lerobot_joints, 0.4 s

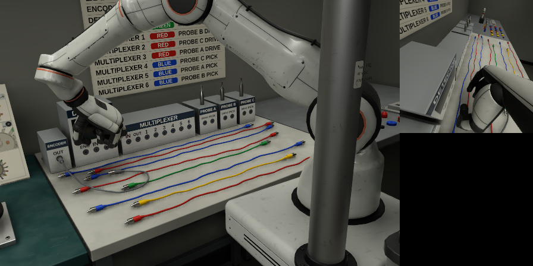R joints -38 47 71 -58 84 130, 697 315 79, 37 15 -92, -6 -98 -19, 24, tips 24 35 155, 24 98 156, 9 62 105, -14 58 91, -31 57 82. Torso joints 542. Base. Camera -376 525 482, 83 -44 -34, -48 -88 -4
{"j1.pos": -37.6, "j2.pos": 47.2, "j3.pos": 70.5, "j4.pos": -58.3, "j5.pos": 84.4, "j6.pos": 129.7, "grip.pos": 17, "thumb_x.pos": 23.6, "thumb_y.pos": 35.0, "thumb_z.pos": 154.9, "index_x.pos": 23.7, "index_y.pos": 98.1, "index_z.pos": 156.2, "middle_x.pos": 9.0, "middle_y.pos": 62.0, "middle_z.pos": 104.6, "ring_x.pos": -14.2, "ring_y.pos": 58.1, "ring_z.pos": 91.0, "little_x.pos": -30.8, "little_y.pos": 56.9, "little_z.pos": 82.3, "t1.pos": 542.1, "forward.pos": 0.0, "left.pos": 0.0, "turn_left.pos": 0.0}

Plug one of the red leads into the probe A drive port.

{"j1.pos": -31.6, "j2.pos": 42.4, "j3.pos": 79.6, "j4.pos": -59.4, "j5.pos": 84.4, "j6.pos": 133.6, "grip.pos": 17, "thumb_x.pos": 24.0, "thumb_y.pos": 35.6, "thumb_z.pos": 154.4, "index_x.pos": 23.6, "index_y.pos": 98.3, "index_z.pos": 156.1, "middle_x.pos": 9.0, "middle_y.pos": 62.0, "middle_z.pos": 105.1, "ring_x.pos": -14.3, "ring_y.pos": 57.6, "ring_z.pos": 93.0, "little_x.pos": -29.9, "little_y.pos": 55.4, "little_z.pos": 84.3, "t1.pos": 542.1, "forward.pos": 0.0, "left.pos": 0.1, "turn_left.pos": 0.0}
